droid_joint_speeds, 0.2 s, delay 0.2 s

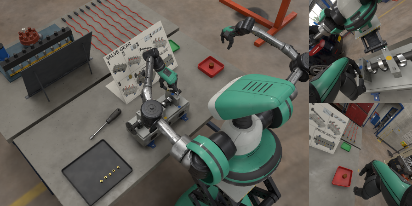R joints 110 87 -75 114 -103 86 -140, 472 -399 250, 0 0 -100, 97 -25 0, 23, tips 15 21 125, 15 73 125, 6 44 74, -10 40 66, -21 39 59. L joints 104 7 -89 51 128 -109 -107, 494 -5 154, 0 0 -100, 94 35 0, 6, tips 17 -33 107, 18 -63 109, 7 -44 74, -10 -40 66, -22 -39 60. Torso joints 226. Base. Camera -263 698 1404, 47 -38 -80, -65 -76 -2

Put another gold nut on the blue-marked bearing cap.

[0.00, 0.00, 0.00, 0.00, 0.00, 0.00, 0.00, 0.76, 0.000, 0.000, 0.000, 0.000, 0.000, 0.000, 0.000, 0.000, 0.000, 0.000, 0.000, 0.000, 0.000, 0.000, 0.000, 0.08, -0.03, 0.07, -0.07, 0.03, -0.11, 0.05, 0.93, 0.000, 0.000, 0.000, 0.000, 0.000, 0.000, 0.000, 0.000, 0.000, 0.000, 0.000, 0.000, 0.000, 0.000, 0.000, 0.000, 0.000, 0.000, 0.00]
